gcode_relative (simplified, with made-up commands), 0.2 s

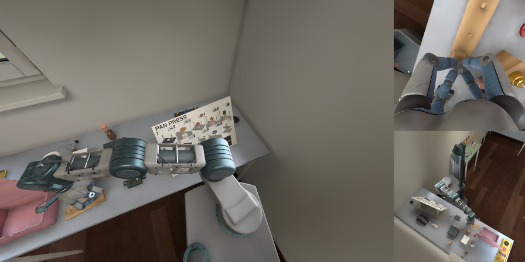R 197 613 868, 0 0 -100, 100 2 0, 21, tips 0 -19 157, 21 0 157, 0 21 157, -19 0 157. Base. Head -6 54. Camera 12 157 1555, 58 -6 -81, -10 -100 0

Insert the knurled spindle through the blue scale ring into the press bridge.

G91 G1 X6.9 Y-5.0 Z31.2 A0.0 B0.0 C1.2 S6.6
